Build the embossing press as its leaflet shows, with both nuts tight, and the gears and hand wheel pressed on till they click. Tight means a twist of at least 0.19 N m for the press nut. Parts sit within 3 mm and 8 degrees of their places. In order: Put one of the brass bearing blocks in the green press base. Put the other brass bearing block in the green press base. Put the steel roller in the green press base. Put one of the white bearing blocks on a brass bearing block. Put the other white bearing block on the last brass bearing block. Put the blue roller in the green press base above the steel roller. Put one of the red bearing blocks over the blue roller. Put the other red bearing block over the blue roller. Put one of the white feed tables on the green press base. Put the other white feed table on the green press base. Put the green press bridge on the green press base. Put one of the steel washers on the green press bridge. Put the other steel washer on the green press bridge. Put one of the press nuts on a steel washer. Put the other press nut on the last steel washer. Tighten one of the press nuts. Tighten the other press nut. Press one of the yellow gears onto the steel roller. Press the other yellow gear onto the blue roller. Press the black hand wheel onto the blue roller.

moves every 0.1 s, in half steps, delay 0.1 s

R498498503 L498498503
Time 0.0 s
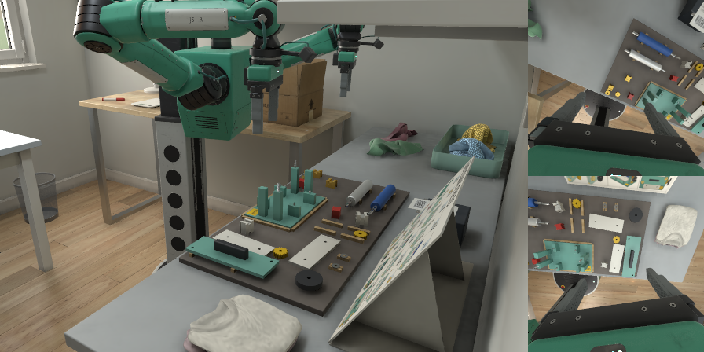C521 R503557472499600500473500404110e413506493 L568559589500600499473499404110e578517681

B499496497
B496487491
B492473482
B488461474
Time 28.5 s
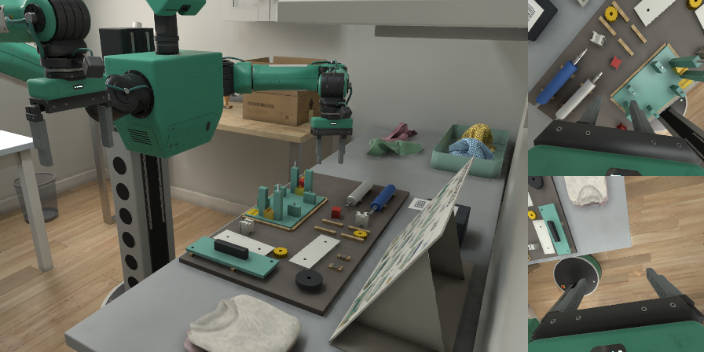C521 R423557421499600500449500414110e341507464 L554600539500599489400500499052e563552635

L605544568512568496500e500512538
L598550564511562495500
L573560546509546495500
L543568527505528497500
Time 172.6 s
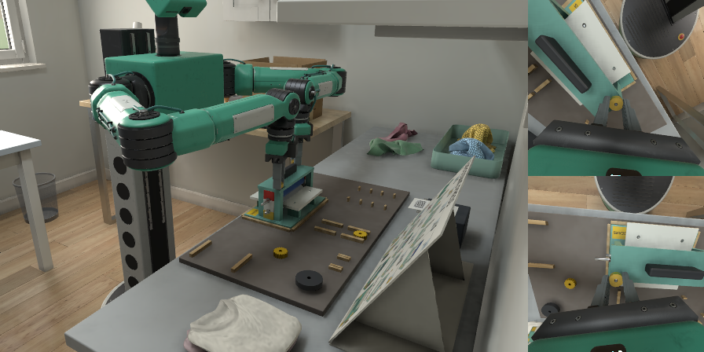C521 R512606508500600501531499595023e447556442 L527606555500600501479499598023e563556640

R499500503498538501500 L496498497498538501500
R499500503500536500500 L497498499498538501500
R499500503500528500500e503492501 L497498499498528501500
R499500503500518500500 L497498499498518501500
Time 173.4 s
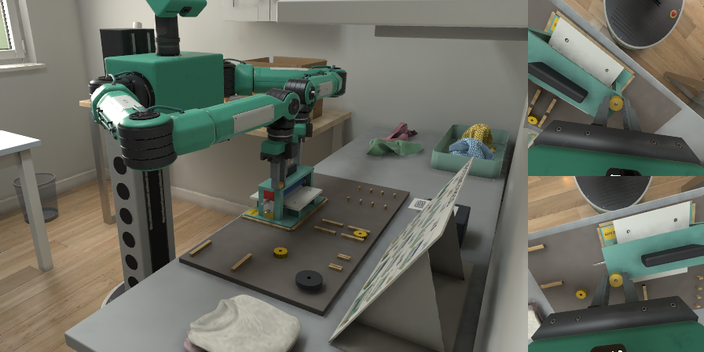C521 R512606508500600501555499583023e447556442 L527606555500600501506499600023e563556640

hold
R498498501500502500500 L498498501500500500500
R498498501500516500500 L498498501500514500500
R498498501500532500500 L498498501500532500500
R498498501500540500500 L498498501500542500500
R498498501500538500500 L498498501500540500500
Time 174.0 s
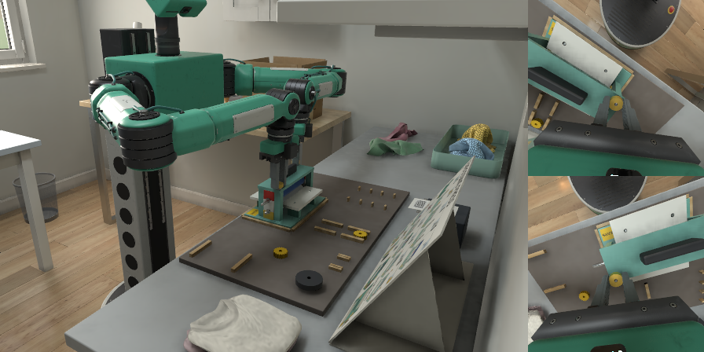C521 R512606508500600501564499577023e447556442 L527606555500600501516499599023e563557640

R498498501500524500500 L498498501500526500500
hold
hold
R498498501500518500500
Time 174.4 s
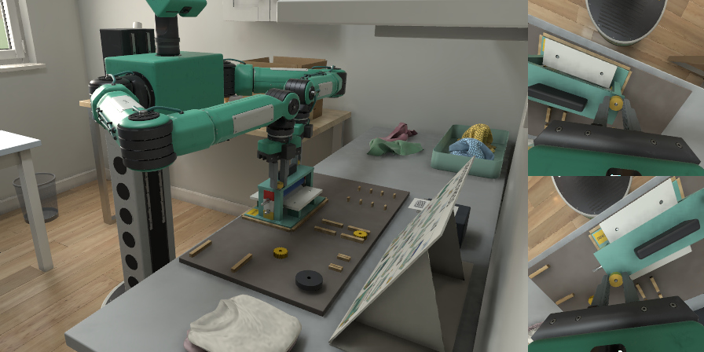C521 R512606508500600501577499564023e447557442 L527606555500600501534499594023e563557639

R498498501500534500500
R498498501498540501500
R498498501498538501500
R498498501500524500500
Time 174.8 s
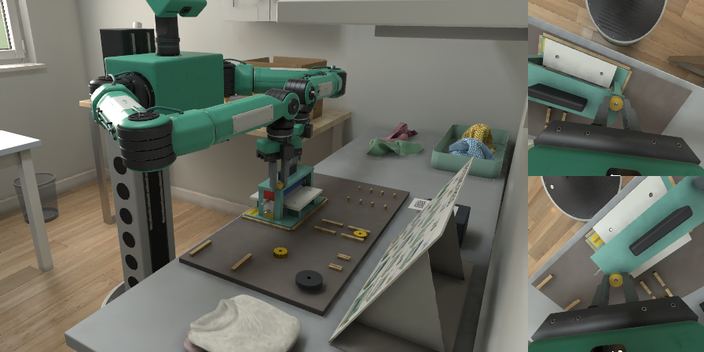C521 R512606508500600501588499548023e446557442 L527606555500600501534499594023e563557639

R498498501500510500500
hold
hold
R498498501500516500500
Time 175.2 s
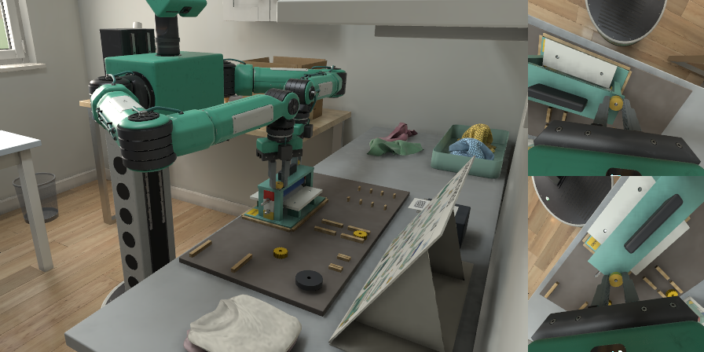C521 R512606508500600501592499538023e446557442 L527606555500600501534499594023e563557639

R498498501500532500500
R498498501498542501500
R498498501498540501500
R498498501500526500500
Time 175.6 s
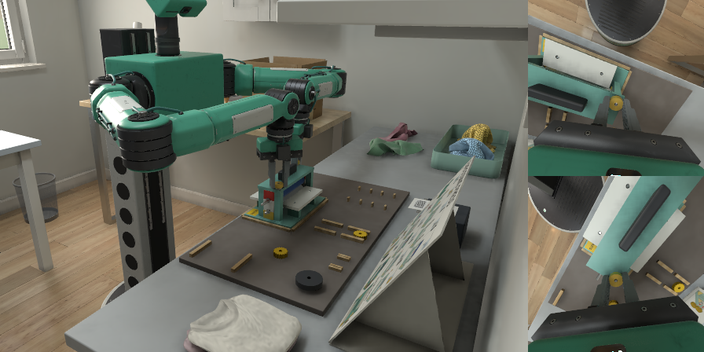C521 R512606508501600501599499517023e446557442 L527606555500600501534499594023e563557639

hold
hold
R498498501500516500500
R498498501500534500500e504496503
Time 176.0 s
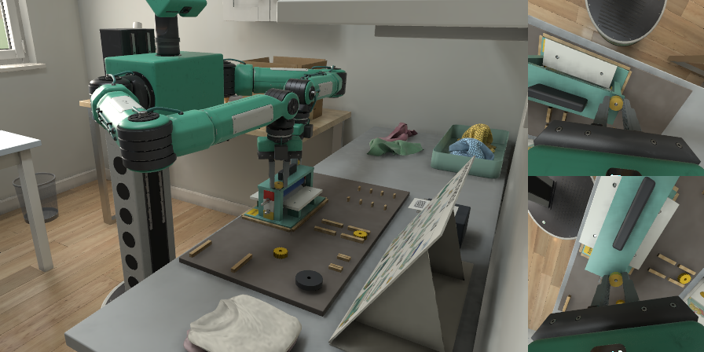C521 R512606508501600501600499510023e446557442 L527606555500600501534499594023e563557639

R498498501500542500500
R498498501500540500500
R498498501500526500500
hold
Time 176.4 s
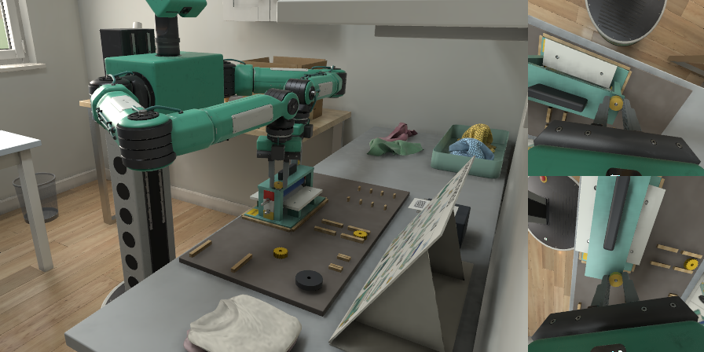C521 R512606508501600501599499485023e446556442 L527606555500600501534499594023e563557639

hold
R498498501498518501500
R498498501498530501500
R498498501500524500500
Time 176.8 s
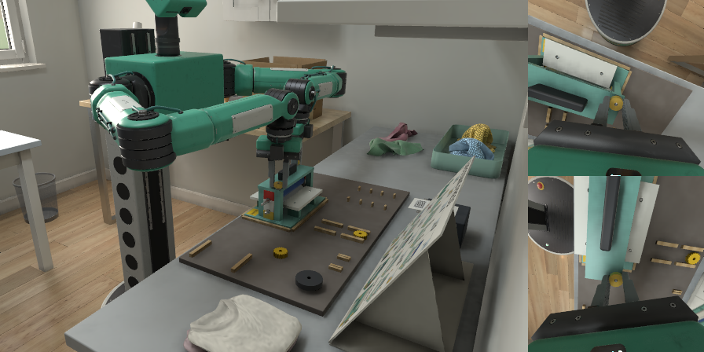C521 R512606508501600501597499477023e446556442 L527606555500600501534499594023e563557640

hold
hold
R498498501500504500513 L498498501500500500513
hold
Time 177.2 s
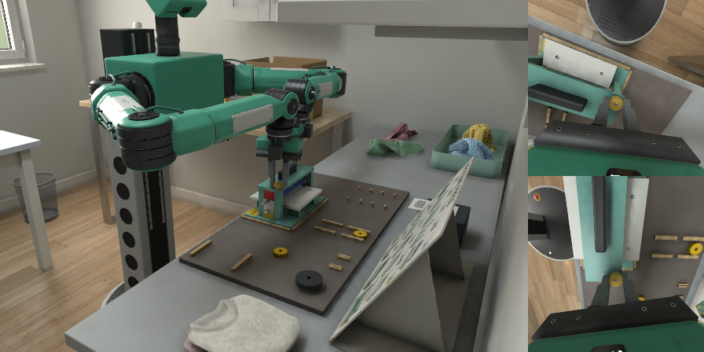C521 R512606508501600501595499468023e446557442 L527606555500600501534499594023e563557639

hold
hold
hold
hold
R498466501 L498474501
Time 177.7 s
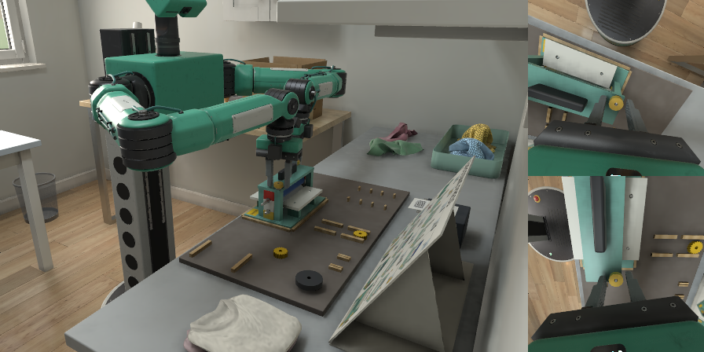C521 R512606508501600501594499466036e446556442 L527606555500600501534499594036e563557639

R501438502500496500500 L500452504500496500500
R514434497504478498500 L502448517499478498500
R527456495508454498500 L504462534499456498500
R543476491513432500500 L506474546500438500500e497478551
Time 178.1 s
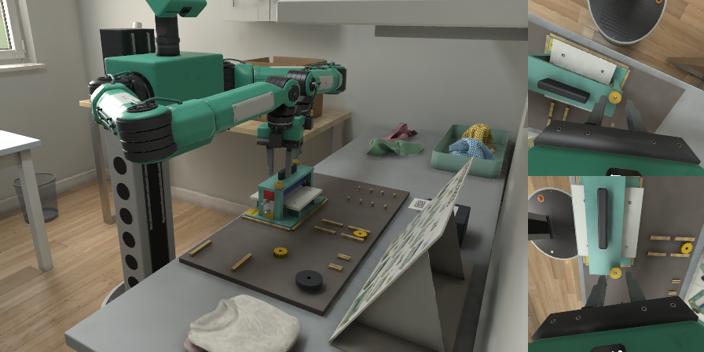C521 R514596507501600503597499477036e447552443 L528598557500600500524499597036e563553643

R551492490516416501509e525510514 L510482554500430500500e495482561
R556502487517410502500 L510486558500424500500
R554508488515408503500 L509488556500424500500
R551514485514408506500 L509494556500424500500
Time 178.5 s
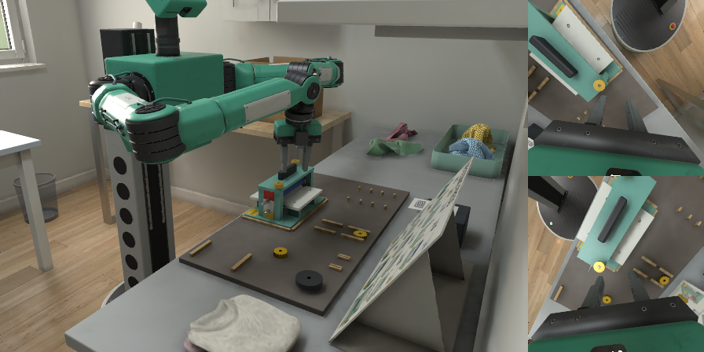C521 R525594505495599513594500535045e454555447 L530595568500600500473500596036e561550656

R550516483513408507500 L508494554500426500500
R550518483512408510500e562488547 L508496550501434502500
R550520483511406512500 L507496544503442501500
R551520481507406514500e571440569 L504498534502456499500
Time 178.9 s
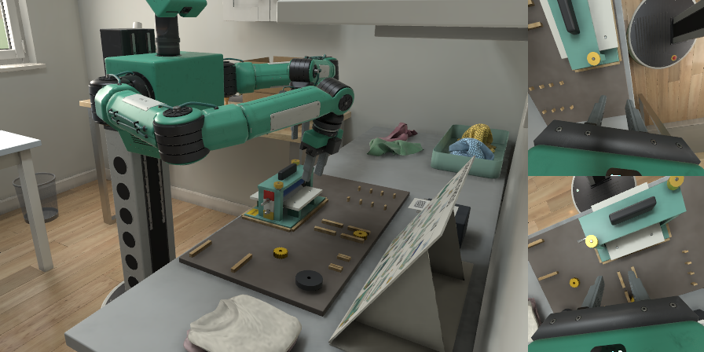C521 R536598501478597513552500585045e466554456 L532594578500600500430500571036e558549668

R550524479505408513500e574436579 L501500520500472500500
R553520473502408513500e572448587 L498498510500486500500
R552526475500408513500e567474591
R555530472496408513500e564494593 L497498499
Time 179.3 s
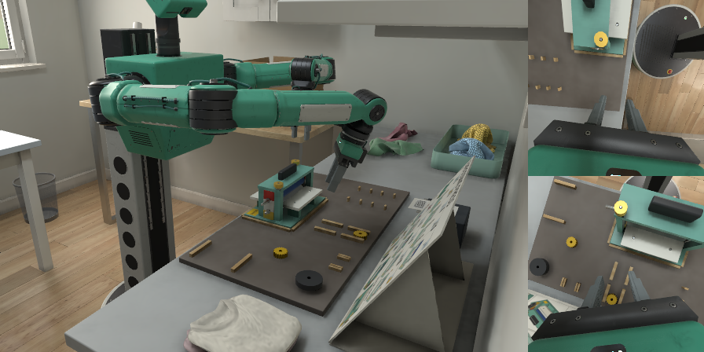C521 R548603497464593496488499599045e481543473 L533594582500600500418500557036e557549671

R555534472493408513500
R556542473492408511500
R554550474491412509500
R542566481492434506500
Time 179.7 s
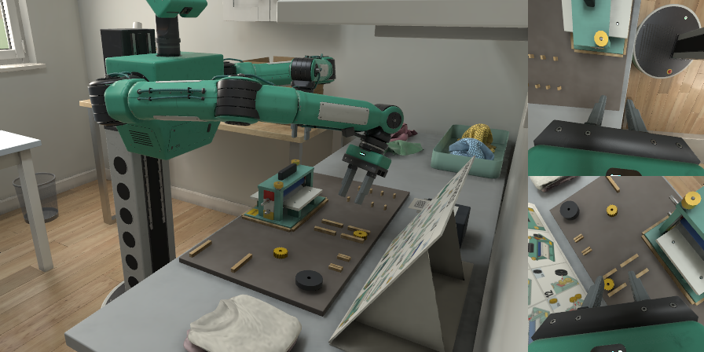C521 R560611491467589468431499572045e490547488 L533594582500600500418500558036e557550671

R524578490495458503500
R509574495496480500500
R501556497
R497530499
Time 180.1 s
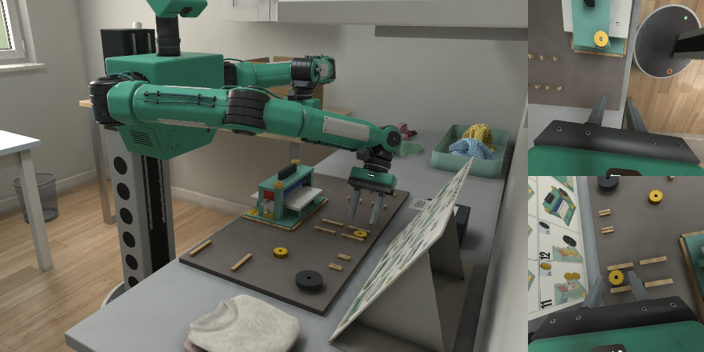C521 R565624489474586457414499552045e492553492 L533594582500600500418500558036e557550671

hold
hold
hold
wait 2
R495498498
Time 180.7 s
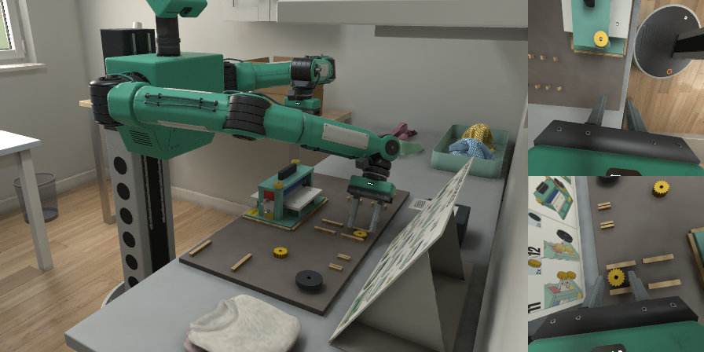C521 R566628488474586457414500551045e492556492 L533594582500600500418500558036e557550671

hold
hold
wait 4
R497500499
R498502496501500497500
